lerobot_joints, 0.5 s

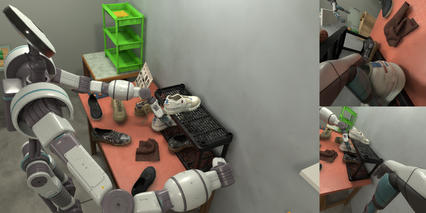R joints 43 64 -27 74 104 -64 -55, 698 -564 302, 12 13 -98, 70 69 18, 119, tips 21 -12 152, 30 128 154, 6 128 155. L joints 49 31 -49 72 74 -42 -83, 812 141 86, 56 3 -83, -5 100 0, 107, tips 21 13 152, 30 -114 155, 6 -114 155. Torso joints 561. Base. Camera -20 -1189 1399, 40 69 -61, 88 -46 7
{"right_j1.pos": 43.4, "right_j2.pos": 63.7, "right_j3.pos": -27.2, "right_j4.pos": 74.4, "right_j5.pos": 103.9, "right_j6.pos": -63.5, "right_j7.pos": -55.4, "right_grip.pos": 100, "right_thumb_x.pos": 20.9, "right_thumb_y.pos": -12.1, "right_thumb_z.pos": 152.3, "right_index_x.pos": 29.6, "right_index_y.pos": 127.9, "right_index_z.pos": 153.8, "right_middle_x.pos": 5.7, "right_middle_y.pos": 128.4, "right_middle_z.pos": 154.6, "left_j1.pos": 48.5, "left_j2.pos": 30.7, "left_j3.pos": -49.0, "left_j4.pos": 72.5, "left_j5.pos": 73.7, "left_j6.pos": -42.2, "left_j7.pos": -83.3, "left_grip.pos": 90, "left_thumb_x.pos": 21.1, "left_thumb_y.pos": 13.4, "left_thumb_z.pos": 151.9, "left_index_x.pos": 29.7, "left_index_y.pos": -113.7, "left_index_z.pos": 154.9, "left_middle_x.pos": 5.6, "left_middle_y.pos": -114.3, "left_middle_z.pos": 154.6, "t1.pos": 560.9, "forward.pos": 0.0, "left.pos": 0.0, "turn_left.pos": 0.0}

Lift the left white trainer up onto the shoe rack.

{"right_j1.pos": 43.4, "right_j2.pos": 63.7, "right_j3.pos": -27.2, "right_j4.pos": 74.4, "right_j5.pos": 103.9, "right_j6.pos": -63.5, "right_j7.pos": -55.4, "right_grip.pos": 100, "right_thumb_x.pos": 20.9, "right_thumb_y.pos": -12.1, "right_thumb_z.pos": 152.4, "right_index_x.pos": 29.6, "right_index_y.pos": 127.9, "right_index_z.pos": 153.8, "right_middle_x.pos": 5.7, "right_middle_y.pos": 128.7, "right_middle_z.pos": 154.7, "left_j1.pos": 48.5, "left_j2.pos": 30.7, "left_j3.pos": -49.0, "left_j4.pos": 72.5, "left_j5.pos": 73.7, "left_j6.pos": -42.2, "left_j7.pos": -83.2, "left_grip.pos": 83, "left_thumb_x.pos": 21.3, "left_thumb_y.pos": 13.3, "left_thumb_z.pos": 152.6, "left_index_x.pos": 29.7, "left_index_y.pos": -107.1, "left_index_z.pos": 154.9, "left_middle_x.pos": 5.6, "left_middle_y.pos": -104.8, "left_middle_z.pos": 154.6, "t1.pos": 560.9, "forward.pos": 0.1, "left.pos": 0.1, "turn_left.pos": 0.0}
